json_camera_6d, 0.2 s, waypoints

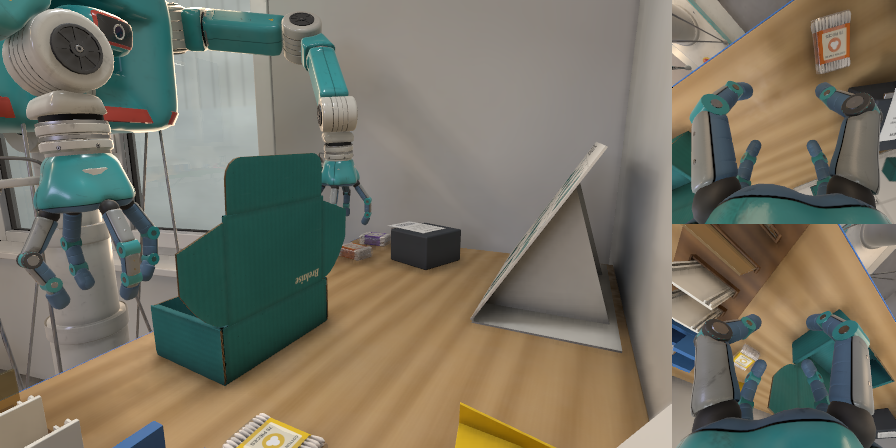R -231 58 403, 9 98 18, 55 -20 81, 67, tips 0 -40 123, 40 0 123, 0 40 123, -40 0 123. L 10 -12 856, 4 95 31, 26 -31 92, 88, tips 0 51 123, 51 0 124, 0 -51 123, -51 0 123. Base. Camera 1057, -2 -98 -20
{"right": {"position": [-0.231, 0.058, 0.403], "rotation": [-0.833, -0.023, 0.553, 0.546, -0.200, 0.814], "gripper": 0.067, "thumb": [0.000, -0.040, 0.123], "index": [0.040, 0.000, 0.123], "middle": [0.000, 0.040, 0.123], "ring": [-0.040, 0.000, 0.123]}, "left": {"position": [0.010, -0.012, 0.856], "rotation": [-0.965, -0.047, 0.257, 0.259, -0.306, 0.916], "gripper": 0.088, "thumb": [0.000, 0.051, 0.123], "index": [0.051, 0.000, 0.124], "middle": [0.000, -0.051, 0.123], "ring": [-0.051, 0.000, 0.123]}, "base": [0.000, 0.000, 0.000]}

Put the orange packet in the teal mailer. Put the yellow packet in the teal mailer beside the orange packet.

{"right": {"position": [-0.219, 0.059, 0.369], "rotation": [-0.628, -0.072, 0.775, 0.770, -0.201, 0.605], "gripper": 0.073, "thumb": [0.000, -0.043, 0.123], "index": [0.044, 0.000, 0.123], "middle": [0.000, 0.043, 0.123], "ring": [-0.044, 0.000, 0.123]}, "left": {"position": [0.025, -0.014, 0.900], "rotation": [-0.990, -0.013, 0.142, 0.138, -0.324, 0.936], "gripper": 0.097, "thumb": [0.000, 0.054, 0.123], "index": [0.055, 0.000, 0.124], "middle": [0.000, -0.055, 0.123], "ring": [-0.055, 0.000, 0.123]}, "base": [0.000, 0.000, 0.000]}
